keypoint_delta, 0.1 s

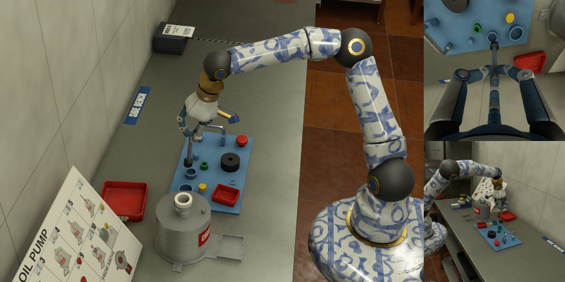R -31 983 1165, -26 96 9, -75 -14 -65, 6, tips 0 -11 145, 10 6 145, -10 6 145. Base. Camera 1159, 2 65 76, 100 -2 0

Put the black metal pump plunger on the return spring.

R497453473505500500501500491t500518489i478487483m523486483 B500500500
